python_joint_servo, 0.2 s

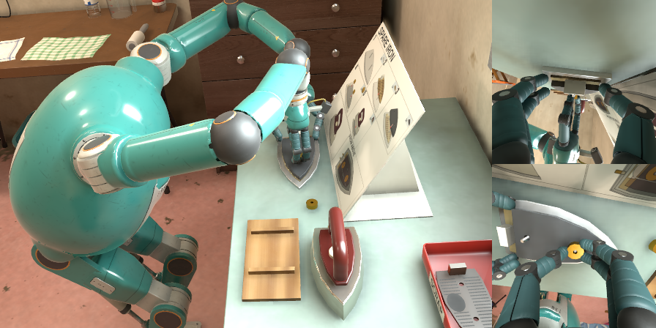R joints 138 54 -87 100 -69 87 -30, 490 -56 41, 1 0 -100, 24 -97 0, 15, tips 0 -17 145, 12 16 146, -12 15 146. L joints 112 79 -77 111 -43 45 39, 491 51 25, -4 -80 -60, 100 0 -7, 76, tips 0 47 145, 12 -46 146, -12 -46 147. Torso joints 321. Base. Camera 495 -1163 830, -10 80 -59, 99 5 -9
right.servo_j([2.413, 0.948, -1.510, 1.751, -1.212, 1.518, -0.517])
right.gripper.move(0.015)
right.move_thumb(0.000, -0.017, 0.145)
right.move_index(0.012, 0.016, 0.146)
right.move_middle(-0.012, 0.015, 0.146)
left.servo_j([1.952, 1.374, -1.352, 1.931, -0.747, 0.782, 0.687])
left.gripper.move(0.076)
left.move_thumb(0.000, 0.047, 0.145)
left.move_index(0.012, -0.046, 0.146)
left.move_middle(-0.012, -0.046, 0.147)
torso.move(0.321)
base.move(0.000, 0.000, 0.000)

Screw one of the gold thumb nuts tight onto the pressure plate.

right.servo_j([2.459, 0.947, -1.576, 1.742, -1.181, 1.481, -0.030])
right.gripper.move(0.001)
right.move_thumb(0.000, -0.005, 0.141)
right.move_index(0.012, 0.009, 0.143)
right.move_middle(-0.012, 0.007, 0.143)
left.servo_j([1.944, 1.362, -1.362, 1.919, -0.745, 0.796, 0.688])
left.gripper.move(0.075)
left.move_index(0.012, -0.044, 0.147)
